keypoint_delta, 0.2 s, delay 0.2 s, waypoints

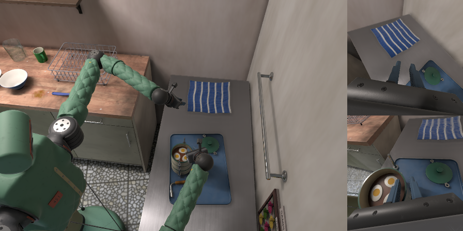R 80 1274 762, -25 64 72, 95 0 32, 24. L 30 1176 1030, 56 70 43, 60 0 -80, 24. Camera 1427, -1 78 62, 100 2 0

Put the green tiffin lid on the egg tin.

R503492498497500498496501499 L500500500501501499501502499
